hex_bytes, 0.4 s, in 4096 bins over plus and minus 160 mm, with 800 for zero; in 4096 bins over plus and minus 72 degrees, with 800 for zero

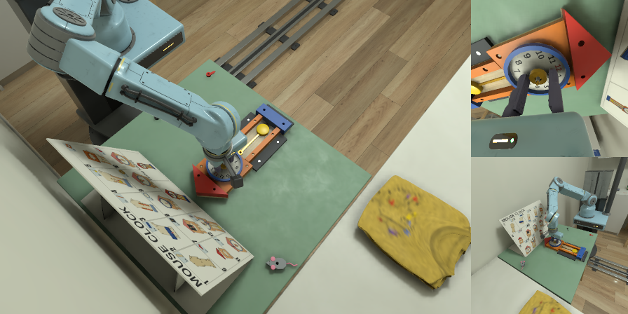R -31 804 388, 0 100 -1, -75 -1 -66, 33. Base. Camera 1610, 1 89 46, 100 -1 0

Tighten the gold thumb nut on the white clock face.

7F17AF7FF7FF800815FFE800800800
